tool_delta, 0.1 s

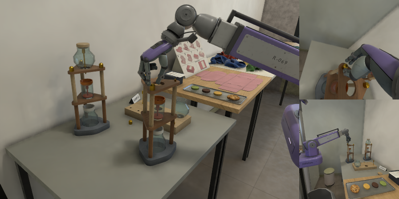R 16 247 730, 0 100 0, -95 0 -33, 21, tips 15 30 122, 24 66 123, 7 65 123, -9 31 78, -18 32 70. Base. Camera 587, 1 40 92, 100 -2 0

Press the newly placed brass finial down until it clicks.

R500500501t500501500i500500500m500500500r500500500l500500501 B500500500
